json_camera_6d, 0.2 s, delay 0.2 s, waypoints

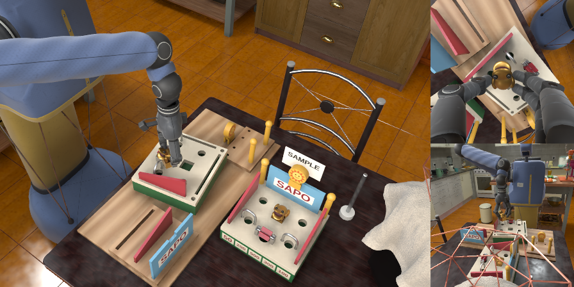R -132 30 1257, -3 68 73, -31 -71 64, 40, tips 0 -32 177, 15 30 178, -15 31 178. Base. Camera 1139, 3 -67 -74
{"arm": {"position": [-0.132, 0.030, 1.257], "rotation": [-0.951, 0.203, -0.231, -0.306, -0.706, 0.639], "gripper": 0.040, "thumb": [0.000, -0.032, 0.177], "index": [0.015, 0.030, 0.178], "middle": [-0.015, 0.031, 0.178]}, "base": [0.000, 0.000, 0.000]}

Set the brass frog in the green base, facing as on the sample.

{"arm": {"position": [-0.107, 0.022, 1.278], "rotation": [-0.999, -0.018, -0.035, -0.010, -0.737, 0.676], "gripper": 0.026, "thumb": [0.000, -0.019, 0.173], "index": [0.015, 0.019, 0.175], "middle": [-0.015, 0.020, 0.175]}, "base": [-0.001, 0.001, 0.000]}
